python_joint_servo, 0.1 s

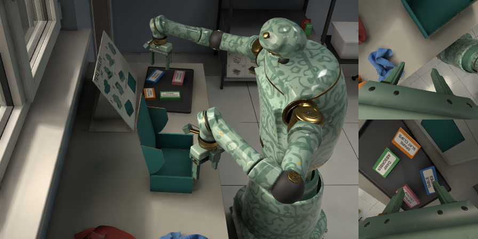R joints 67 59 -29 80 121 -143 7, 547 -498 832, -1 1 -100, 81 -58 -2, 73. L joints 110 66 -78 121 143 -127 43, 457 298 918, 1 -1 -100, -85 -53 0, 69. Torso joints 173. Base. Camera 688 1274 1941, -11 -77 -63, -99 11 4
right.servo_j([1.161, 1.023, -0.503, 1.390, 2.116, -2.491, 0.129])
right.gripper.move(0.073)
left.servo_j([1.916, 1.157, -1.363, 2.117, 2.504, -2.210, 0.743])
left.gripper.move(0.069)
torso.move(0.173)
base.move(0.000, 0.000, 0.000)

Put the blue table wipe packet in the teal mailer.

right.servo_j([1.168, 0.950, -0.416, 1.201, 1.937, -2.469, -0.131])
left.servo_j([1.915, 1.157, -1.363, 2.116, 2.504, -2.210, 0.742])
